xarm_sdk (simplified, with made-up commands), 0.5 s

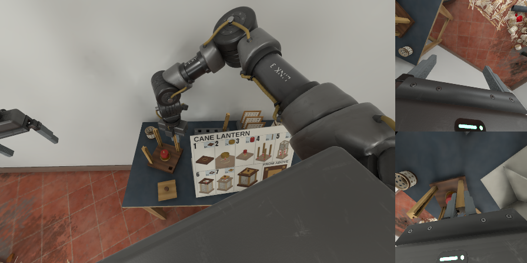R 506 -93 132, 0 0 -100, -67 -74 0, 15. L 540 340 311, 0 0 -100, 2 100 0, 110. Base. Camera 117 -29 712, 54 -24 -81, -40 -92 0
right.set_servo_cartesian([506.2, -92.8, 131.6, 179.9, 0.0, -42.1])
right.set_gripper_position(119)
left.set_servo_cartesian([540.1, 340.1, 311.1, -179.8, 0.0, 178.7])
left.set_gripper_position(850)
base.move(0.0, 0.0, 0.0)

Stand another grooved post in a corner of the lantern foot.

right.set_servo_cartesian([506.4, -92.6, 121.0, 179.9, 0.0, -42.1])
right.set_gripper_position(4)
left.set_servo_cartesian([540.1, 340.2, 311.1, -179.8, 0.0, 178.7])
